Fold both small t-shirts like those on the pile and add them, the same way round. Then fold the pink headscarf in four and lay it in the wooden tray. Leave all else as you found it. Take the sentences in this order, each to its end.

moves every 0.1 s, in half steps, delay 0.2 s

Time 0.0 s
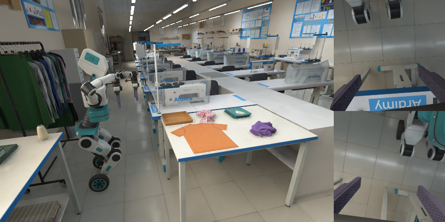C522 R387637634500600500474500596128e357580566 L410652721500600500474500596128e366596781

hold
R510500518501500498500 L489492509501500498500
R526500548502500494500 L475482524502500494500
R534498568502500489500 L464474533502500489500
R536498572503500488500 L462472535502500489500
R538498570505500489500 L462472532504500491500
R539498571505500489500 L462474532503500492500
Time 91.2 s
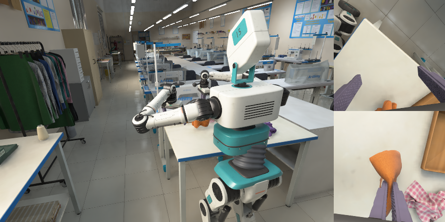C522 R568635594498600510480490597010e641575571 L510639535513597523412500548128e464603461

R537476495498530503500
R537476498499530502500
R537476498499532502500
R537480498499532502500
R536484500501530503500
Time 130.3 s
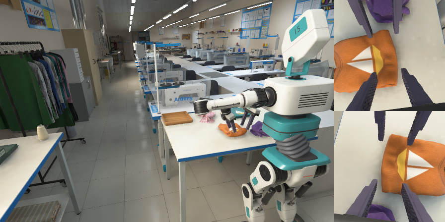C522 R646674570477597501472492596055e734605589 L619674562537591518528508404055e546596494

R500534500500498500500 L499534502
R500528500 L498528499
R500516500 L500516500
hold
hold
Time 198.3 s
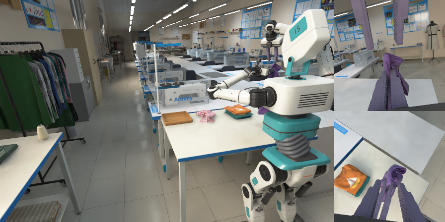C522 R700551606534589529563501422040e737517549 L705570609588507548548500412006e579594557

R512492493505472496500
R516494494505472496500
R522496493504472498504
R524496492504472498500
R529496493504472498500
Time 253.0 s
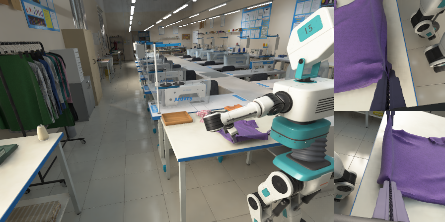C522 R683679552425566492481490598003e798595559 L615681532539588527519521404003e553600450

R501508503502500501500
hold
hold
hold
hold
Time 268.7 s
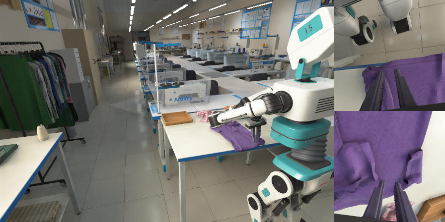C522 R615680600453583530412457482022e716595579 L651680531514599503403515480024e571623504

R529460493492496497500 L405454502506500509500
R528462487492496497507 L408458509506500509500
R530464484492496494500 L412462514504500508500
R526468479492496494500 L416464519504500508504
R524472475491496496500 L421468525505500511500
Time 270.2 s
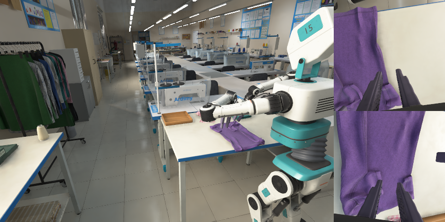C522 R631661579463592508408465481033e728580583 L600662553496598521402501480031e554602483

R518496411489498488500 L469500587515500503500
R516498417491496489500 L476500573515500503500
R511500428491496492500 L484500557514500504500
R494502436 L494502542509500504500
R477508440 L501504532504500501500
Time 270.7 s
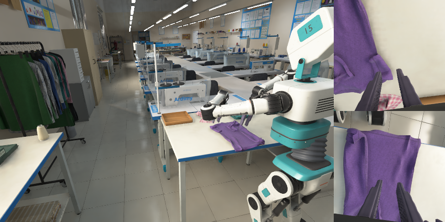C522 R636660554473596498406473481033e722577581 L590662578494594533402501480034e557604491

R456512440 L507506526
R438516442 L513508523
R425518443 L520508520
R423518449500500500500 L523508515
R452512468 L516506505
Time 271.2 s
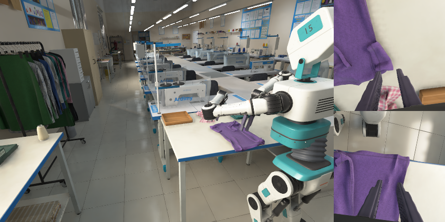C522 R628662535476597495405475480033e707579576 L590663589493592538402501480034e560606497

L504502501
hold
hold
hold
R498500499
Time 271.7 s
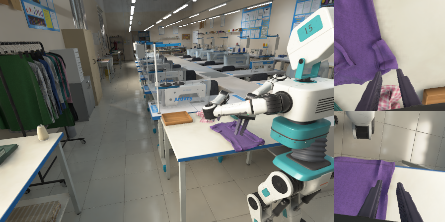C522 R618665528476597495405476481033e696582569 L593664591493592538402501480034e561607500

R500500500 L503500502 B500500501
R502500504 L505500503500502500500 B500500504
R504500505500502500500 L507500504 B500500508
R504500505 L509500508500502500500 B500500511
R506500509500504500500 L512500510500504500500 B500500514
R508500513 L517500514500504500500 B500500517
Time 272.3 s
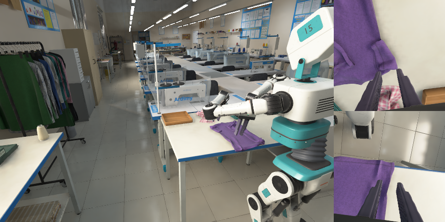C522 R617665528476597495405475480033e696582570 L593664590492592538402501479034e561607499

R510500514500506500500 L521500516500504500500 B500500520
R510500514500506500500 L525500521500506500500 B500500521
R513500516500506500500 L526500522500508500500 B500500521
R514500519500508500500e515488510 L530500524500508500500 B500500520
R514500519500508500500 L531500525500508500500 B500500518
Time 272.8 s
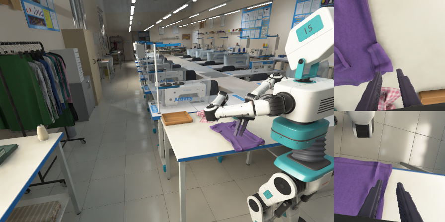C522 R616665526476597494406475477033e692581572 L590664588492592538403501477034e562607495

R514500519500508500500 L528500526502506501500 B500500516
R512500518500506500500 L528500523502506501500 B500500513
R510500514500506500500 L525500521500506500500 B500500510
R508500513 L520498518500506500500 B500500506
R508500510500504500500 L516498513
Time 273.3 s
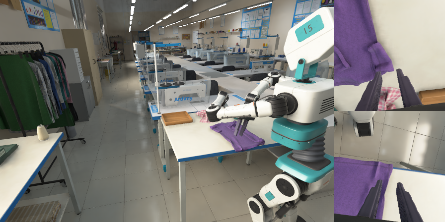C522 R616665526476597495406475478033e690579575 L591665588491592538403500477034e565608494

R506500509 L513500509500502500500
R506500506500502500500 L512502508500502500500
hold
L501500503
R499500502
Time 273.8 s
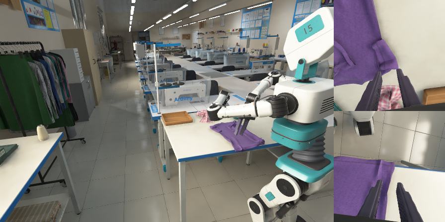C522 R618665528475597495405475480033e691579577 L594664591492592538402500480034e567608497

hold
hold
R498504499501500498500 L499504502
R495524497501500491500 L494522508500494500500
R491544492502500482500 L491540518500490500503
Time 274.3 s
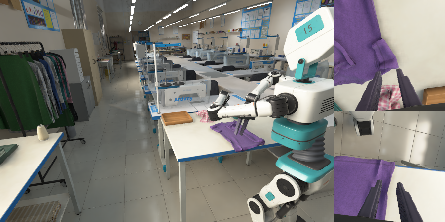C522 R618665529475597495405475480033e691579577 L594664591492592539402500480034e567608497

R488552492504500479500 L490548522500488500500
R489548491506500480500 L488546521500488500500
R494530494503500488500e478544478 L494528513e510510507
Re503558502 Le503504502
Re513562506
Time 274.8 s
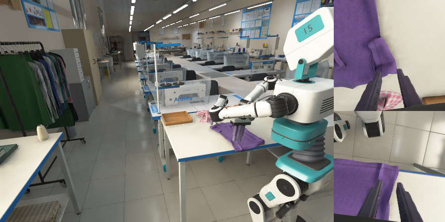C522 R615676526492600498403491479033e681585569 L591675596489592537404500471037e571612500

Re516558505
Re513560499 L500502500500498500500
R498512499502502497500e500554486 L498510503500496500500
R493532496503502488500e478540464 L494528513500492500500
R491538492503500485500e471528460 L493536514500492500500
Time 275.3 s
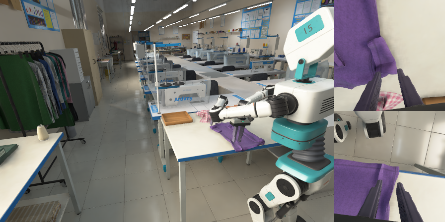C522 R615677526492600498402492480033e683601569 L591676596488592537405500470037e572612501

Re484514477 L494520508
R500504500501500498500
L500498500
hold
R498506499 L500506500
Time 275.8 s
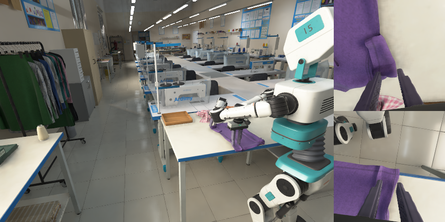C522 R614682526500600500402500480033e679608562 L590681598487592537406500466037e574614503

R497518501 L497516501
R498526499 L497520501
R498522499 L498510499
R498512499
R500508500 L500500500
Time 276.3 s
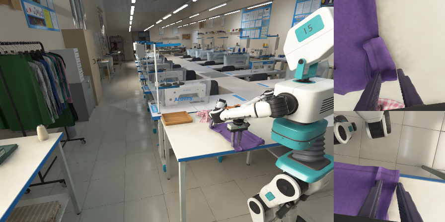C522 R614686525500600500402500480033e679609561 L589684598487592537406500466037e575615503

R500508500 L500504500
R499508502 L500504500
R500510500 L500504500
L500504500
R500508500500500500495 L500504500500498500495
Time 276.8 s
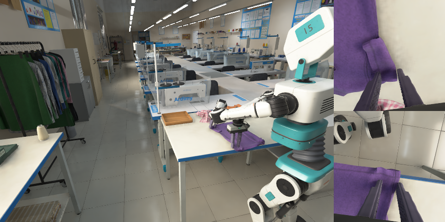C522 R614688525500600500402500480033e679610561 L589684598487592537406500466037e575615502

L499504502
L500504500
R500506500 L500504500
hold
L500504500
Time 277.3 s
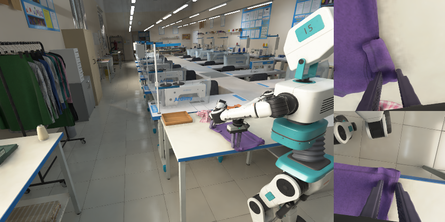C522 R614688525501600500402501480028e679610560 L590685598487592537406500465032e575616503

R499508502499500502495 L500504500500500500492
R502508501 L502504501
R503506502500500500495 L503504502500500500496
R503506502 L503504502
R503508502502500501495 L503504502500500500494
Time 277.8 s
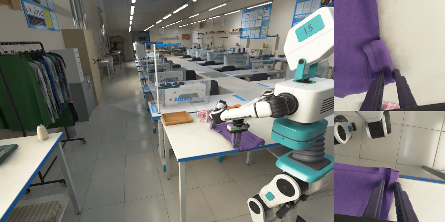C522 R614688525500600500402500480023e679610561 L590686598486592537406500465024e575616503

R506508502 L503504502
R506506502499500502496 L504506501498500499496
R508508503 L504506501
R505508503500500500497 L504506501500500500496
R506508502 L506508502
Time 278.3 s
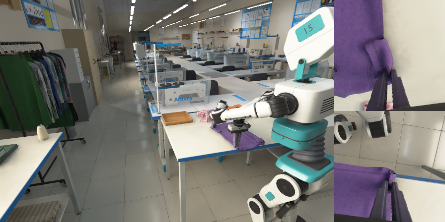C522 R615688526500600500402500480009e680610562 L591686599487592537406500465010e576616503

R506508502
R508508503 L504508501
R508508503 L506508502
R508508503 L506506502
R507508504 L504506501
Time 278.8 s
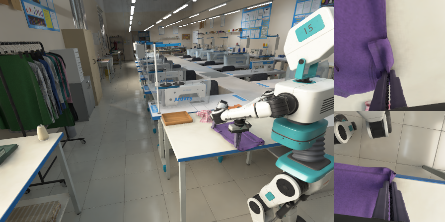C522 R616688526499600500402499480004e681610563 L592686599486592537406500465004e576617504

hold
hold
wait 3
R505492503499500504500 L506484502499500502500
R508476506498500511500 L511462502498500503500
R509466504496500514500 L514450504498500506500
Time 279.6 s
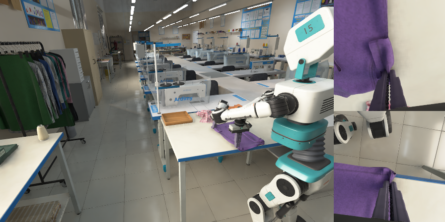C522 R617688526499600500402499480004e681610563 L593686600486592537406500465004e577617504

R511466502496500514500 L518450505
R512470503497500515500 L524456504499500504500
R518472505497500515500 L530458505498500506500
R523476505496500514500 L538466508
R524480507497500512500 L541470510498500503500
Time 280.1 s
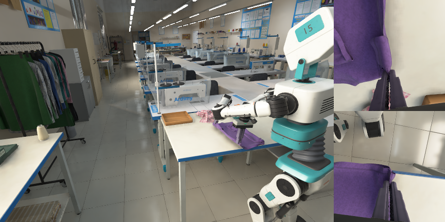C522 R619680527487599497403487480004e689608572 L597674600483592536406496465004e577611508

R527484506497500512500 L544478510498500506500
R527488506497500515500 L547482509
R529494507497500515500 L549492509499500504500
R529500507496500514500 L548498510498500506500
R529504507496500514500 L548504510498500506500
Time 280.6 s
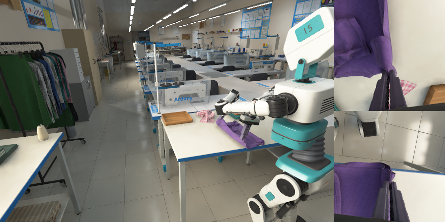C522 R626675529475597495405474481004e702608580 L608667603479591535407491465004e584607515

R529508507497500515500 L548510510499500504500e541510522
R527514506497500515500 L547520509499500504500
R526518505497500515500 L542526509499500504500
R523522505497500515500 L536534507498502506500
R517528507496500517500 L528540504498502506500
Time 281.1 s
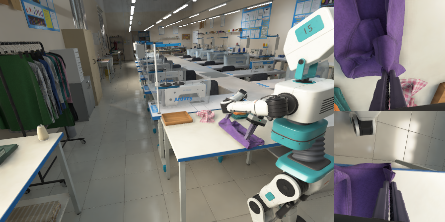C522 R634676531459591492411459482004e718612585 L622669606474590534407486465004e595608522

R511532505496500517500 L521546504499500504500
R508532503497500515500 L515546503499500504500
R504520501498500511500 L507530500
L503510499502500501500
hold
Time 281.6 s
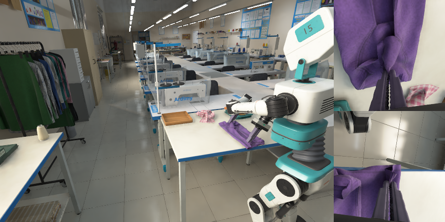C522 R638683532446584489418445483004e734619584 L629680607469589533408481466004e605612525

hold
hold
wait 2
R500500500501500496504
R503500499501500491508
R503500499501500491500
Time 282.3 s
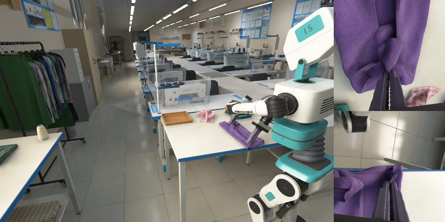C522 R639684532445583489419444484004e736620584 L630681607469589533408481466004e605613525

R503500502503500492514
R503498502503500492500
R503498502502500489500
R509498504502500482500
R517496504505500474500
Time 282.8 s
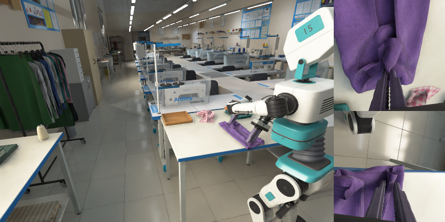C522 R639684532451587490415450483018e731618585 L630681607469589533408481466004e605613525

R522494507505500470500
R527494510506500468500
R530492513505500470500
R531488515503500471497
R525480531493498478500
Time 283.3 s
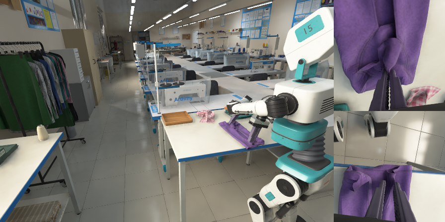C522 R644683534470595494407469481018e720612586 L630681607469589533408481466004e605613525

R519472548481496485492
R517472554477496487500
R516480551478496490495
R522506539487498494500
R525530524
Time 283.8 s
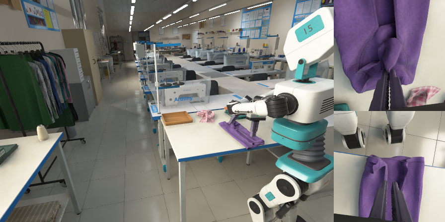C522 R651677544492598484403489480010e723605588 L630681607469589533408481466004e605613525

R521532509498500499500
R513522502494500498500
R511514483489500498500
R509510465485500497500
R507502449483498496500
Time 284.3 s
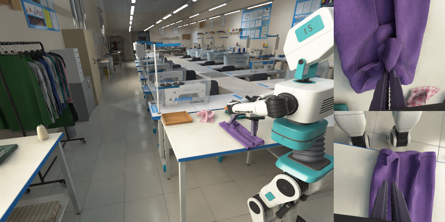C522 R656680549495597478403490479008e730607589 L629681607468589533408480465004e606613525

R507498445485498497500
R508498448489500498500
R506498451
R506496451
R507494449
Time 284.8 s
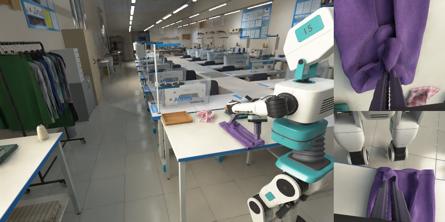C522 R658682537498594465403490480008e729611588 L630681607469589533408481466004e605613525

R505492456
R505490467500500500507
R505480484504500501500
R506466502512502503518
R511440517517502504500
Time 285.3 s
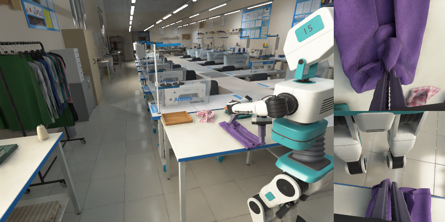C522 R660680525498594465402490480008e726612587 L630681607469589533408481466004e605613525

R517426525519502503500
R512450518513500502500
R504484505
hold
hold
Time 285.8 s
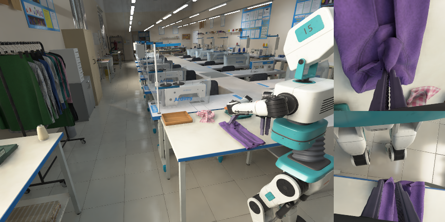C522 R663666528494598479403490480026e725602589 L630681607469589533408481466004e605613525

R500500500 L502500501499500497504
L502500501500500493507
L502500501501500491500
L504500501503500492507
L506500502503500492500
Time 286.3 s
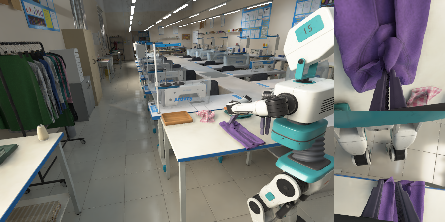C522 R663666528495598478403490480026e725602589 L630681607471590533408483466010e604613525

L504500501501500491500
L509500501503500485500
L515500503504500479503
L521498504505500474500
L527496506506500473500
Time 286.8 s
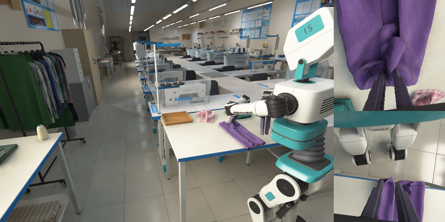C522 R663666528495597478403490480026e725602589 L632681608480591535406493466017e601614523

L529494507504500472500
L529492507504500472504e488522482
L523490505506498473500e486522481
L515490503504496476503
L503486499497488483500
